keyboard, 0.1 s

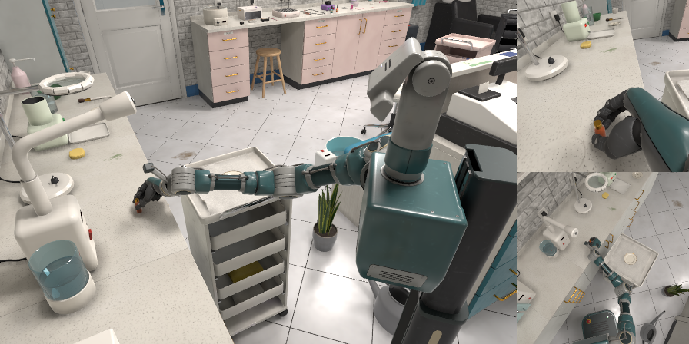R -401 715 867, -68 70 -22, -30 1 95, 12, tips 15 31 124, 24 58 126, 6 60 125, -10 40 61, -21 39 55. Camera 1610, -1 57 82, 100 1 0

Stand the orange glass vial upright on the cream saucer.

> d1 r10 w1 x12 ring 0 0 -1 little -1 0 -1
